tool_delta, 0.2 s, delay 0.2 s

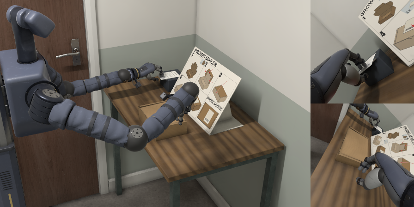R 102 998 1614, 0 100 0, -15 0 99, 20, tips 15 30 124, 23 64 125, 6 64 126, -10 40 66, -21 39 60. L 16 1062 2168, 56 67 48, -65 72 -26, 19, tips 15 -31 124, 24 -65 125, 6 -64 125, -10 -40 66, -22 -39 59. Base. Camera 1140, 0 49 87, 100 0 0

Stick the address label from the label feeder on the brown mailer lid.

R500500500500500500501t500500500i500499499m500500500r500500500l500500500 L502494507500500500489t500494500i500502500m500509500r500500500l500500500 B500500500
